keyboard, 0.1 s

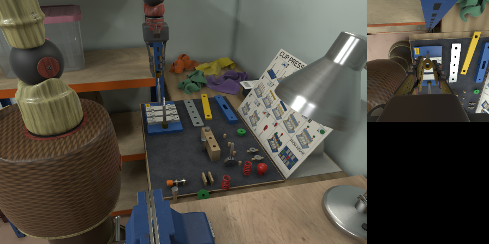R -101 407 995, 0 100 0, 98 0 19, 21. Camera 551, 0 55 84, 100 0 0

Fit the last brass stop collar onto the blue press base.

> f8 x9
